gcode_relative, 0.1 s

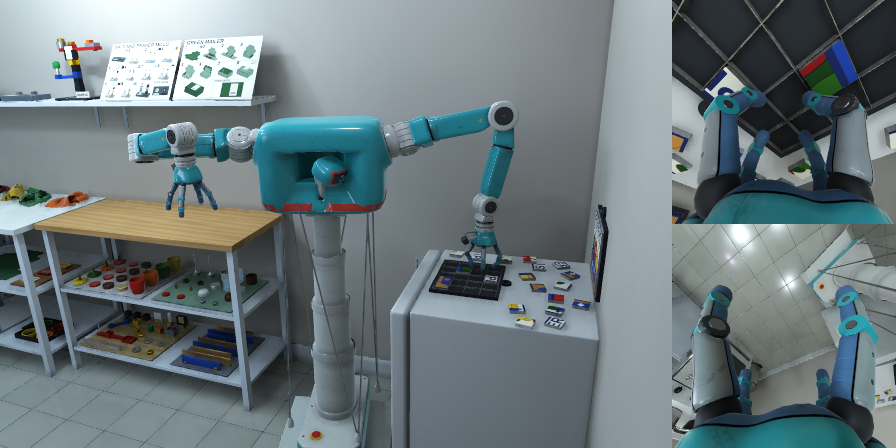R 336 -349 333, 0 0 -100, 0 100 0, 126, tips 0 -73 123, 72 0 123, 0 72 123, -72 0 123. L 44 544 39, 1 0 -100, -13 -99 0, 56, tips 0 35 123, 34 0 123, 0 -35 123, -35 0 123. Base. Camera 1764 307 756, -94 -15 -31, -14 99 -4

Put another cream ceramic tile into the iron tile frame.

T2 G91 G1 X1.9 Y13.3 Z0.3 A-0.1 B0.0 C1.2 S56.4
